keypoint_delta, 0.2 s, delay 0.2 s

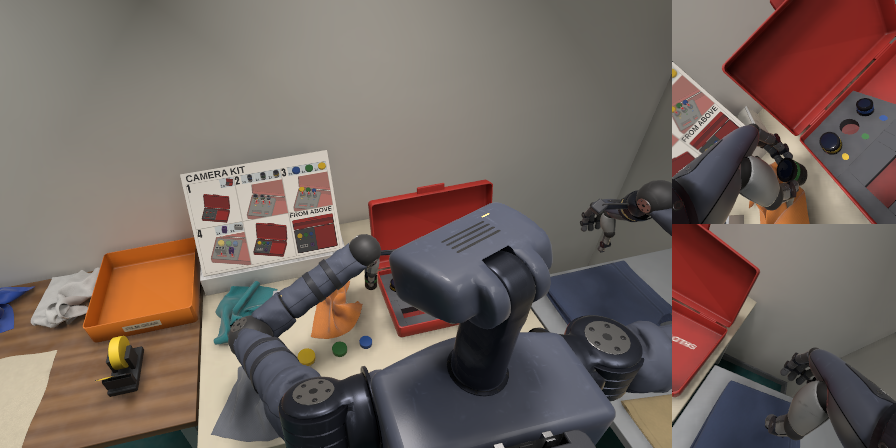R 588 753 793, 0 100 0, -3 0 100, 60, tips 15 10 124, 21 84 125, 4 84 125, -13 85 122, -27 86 109. L 35 865 802, 0 100 0, 0 0 -100, 27, tips 15 -24 124, 24 -65 126, 6 -65 125, -10 -42 56, -22 -42 51. Base. Camera 977, -4 64 76, 100 7 0

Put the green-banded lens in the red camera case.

R500500500501500495500500504t500500500i500500500m500500500r500500500l500500500 L579499525501499516499499487t502485496i499509498m500507498r500500500l500500500 B500500500
